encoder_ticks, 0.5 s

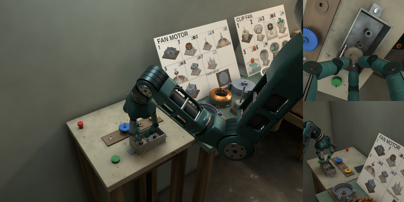R joints -30 11 117 -24 -95 -150, 434 152 64, 0 1 -100, -99 17 0, 18, tips 0 -17 152, 15 9 153, -15 9 153. Torso joints 704. Base. Camera -24 519 606, 61 -55 -57, -68 -74 -1
1712,2175,3383,1780,968,345,18,0,-17,152,15,9,153,-15,9,153,704,0,0,2048

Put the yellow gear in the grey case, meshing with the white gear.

1716,2184,3394,1782,949,333,19,0,-19,152,16,10,153,-15,8,153,704,0,0,2048
